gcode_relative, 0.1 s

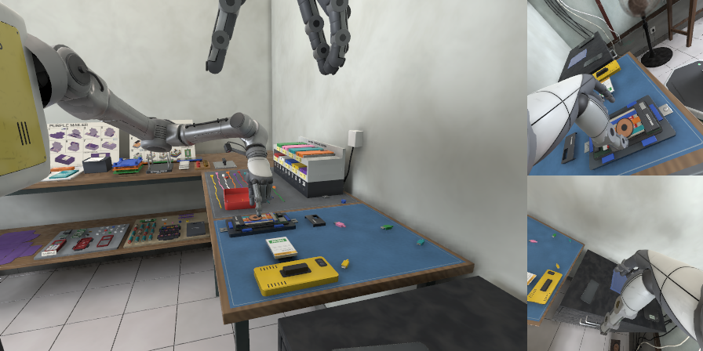R 514 -68 409, 0 0 -100, 100 0 0, 104, tips 9 -10 133, 25 112 135, 7 113 135, -11 113 131. L 491 380 69, -8 -4 -100, -26 97 -1, 52, tips 11 -4 134, 17 -98 136, 7 -47 80, -11 -43 71. Base. Camera 491 -381 364, 4 97 -25, 100 -4 -2

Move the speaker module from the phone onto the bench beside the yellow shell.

T2 G91 G1 X-15.0 Y-2.2 Z-6.3 A0.2 B-0.2 C0.0 S52.2
